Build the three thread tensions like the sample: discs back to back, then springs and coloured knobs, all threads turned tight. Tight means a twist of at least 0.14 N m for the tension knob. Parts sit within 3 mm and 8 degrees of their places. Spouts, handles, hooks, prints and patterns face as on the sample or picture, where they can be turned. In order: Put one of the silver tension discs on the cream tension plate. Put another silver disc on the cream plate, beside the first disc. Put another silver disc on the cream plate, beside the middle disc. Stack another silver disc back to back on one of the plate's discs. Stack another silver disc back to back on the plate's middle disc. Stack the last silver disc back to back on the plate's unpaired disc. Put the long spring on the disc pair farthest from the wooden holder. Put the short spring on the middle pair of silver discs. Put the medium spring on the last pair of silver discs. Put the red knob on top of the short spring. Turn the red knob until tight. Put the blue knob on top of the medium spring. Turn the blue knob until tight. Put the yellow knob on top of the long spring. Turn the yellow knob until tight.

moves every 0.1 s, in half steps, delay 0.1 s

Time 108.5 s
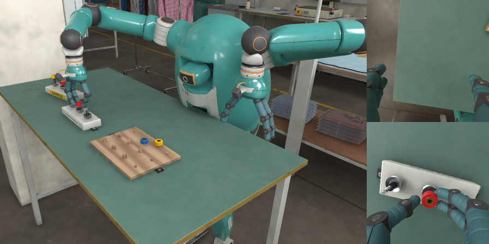C526 R404613530500600500410500545024t500479645i512521647m488520646e403543604 L545596451501600500426500567126t500575645i512426647m488426647e619536465

R501500502500388500500m500501500
R500500500500390500500
R498502501500388500500t500499500
R498500501499390498500e500500503
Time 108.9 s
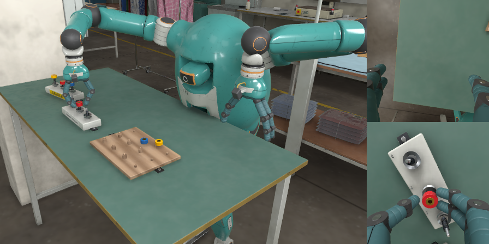C526 R404613531500600501407500463026t500478646i512521647m488521646e402545604 L546596451501600500426500567126t500575645i512426647m488426647e619536465

R498500501499388498500
R498498501498388501500
R496498501498390501500
R497500500500390500500e500502500
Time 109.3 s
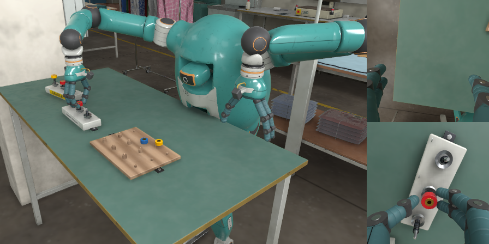C526 R403613531500600500465500406027t500477646i512521647m488521646e402545605 L545596451501600500426500567126t500575645i512426647m488426647e619536465

R499500498500388500500
R499500498500388500500
R498504501500388500500
R499500498498390501500e500500500
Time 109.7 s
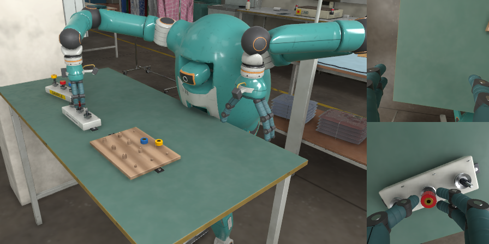C526 R403613531500600500546500411027t500477646i512521647m488521646e402547605 L546597451501600500426500567126t500575645i512426647m488426647e619536465

R499498498498390501500
R499498498500390500500
R499500498500388500500
R500502497500390500500e499502496
